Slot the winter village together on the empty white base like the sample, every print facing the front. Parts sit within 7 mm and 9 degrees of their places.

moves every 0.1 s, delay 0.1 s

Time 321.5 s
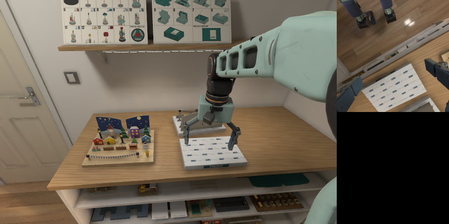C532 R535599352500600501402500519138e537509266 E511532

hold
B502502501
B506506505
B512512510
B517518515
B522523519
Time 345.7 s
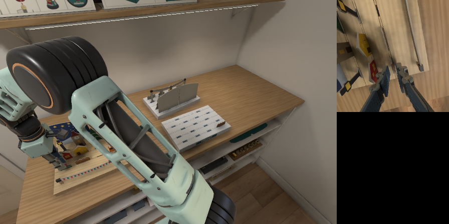C542 R391646330499600500545501411018e462531302 E473543

R500509501
hold
R500501500
R500500500500500500482
hold
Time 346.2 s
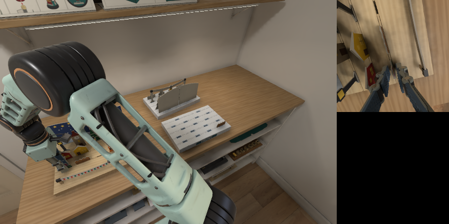C542 R391650330499600500545501411018e460533302 E473543

hold
hold
hold
hold
R500499500
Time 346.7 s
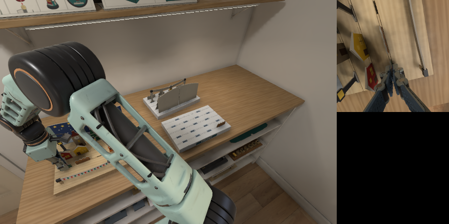C542 R391650330499600500545501411002e460533302 E473543

R500495500
R500489500
R500482500
R502476500
R513474503
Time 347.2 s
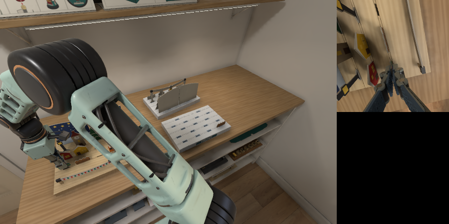C542 R391646330499600500545501411002e462531302 E473543

R526476508
R538484512
R546493514
R551499516
R553500517e527484495
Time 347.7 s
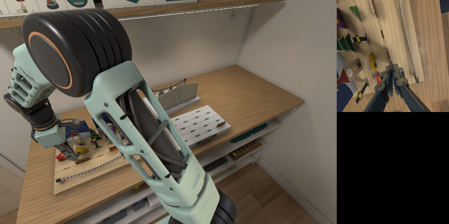C542 R409636335498600501545501411002e478519300 E473543

R553500517
R554500516
R554500517
R553500516
R553500516
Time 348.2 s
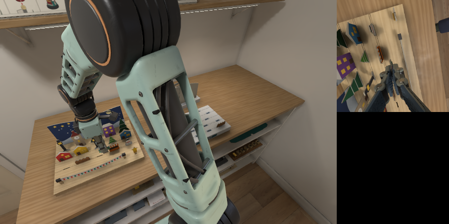C542 R438636344498600501545501411002e493512298 E473543

R553500516
R553500517
R553500517
R553500517
R553501517
